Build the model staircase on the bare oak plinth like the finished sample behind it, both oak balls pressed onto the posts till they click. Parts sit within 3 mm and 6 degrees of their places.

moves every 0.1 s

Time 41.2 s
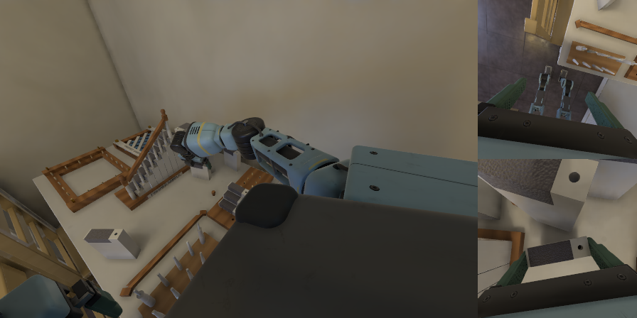C538 R455631407513590541595500469100e512558350 L449578249500600500553500585110e397543196 E443538

R500500500500500500490
R500500500500500500490
R500500500500500500490
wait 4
R503489499
R507478497500501500500e514483508
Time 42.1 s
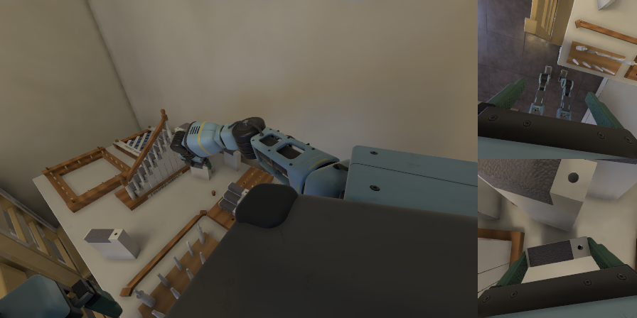C538 R456630407514590541595500469100e513557350 L449578249500600500553500585110e397543196 E443538

R517469492500503501500
R529468485499504500500
R537468481499505500500
R541471478500506500500
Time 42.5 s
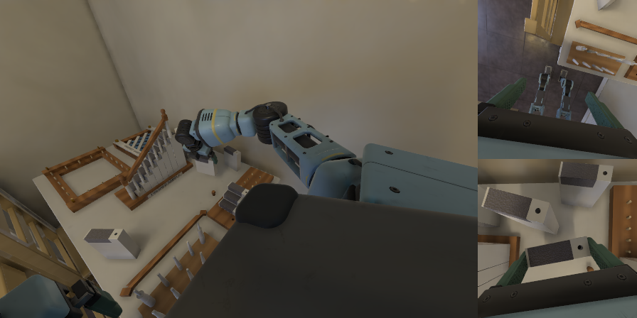C538 R467616401515591540593500464100e529548356 L449578249500600500553500585110e397543196 E443538

R543473477500506500500e546485507
R544474477499506499500e546485503
R545476476499507499500
R545478476500507500500
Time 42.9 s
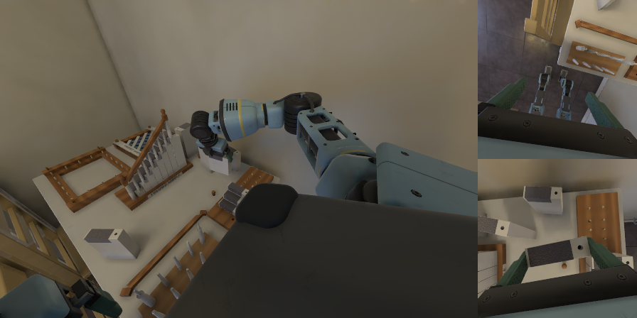C538 R485605390519591538590500456100e550543358 L449578249500600500553500585110e397543196 E443538

R546484475500507500500
R545492473499507500500
R540508473499506499500
R532524475500505499500
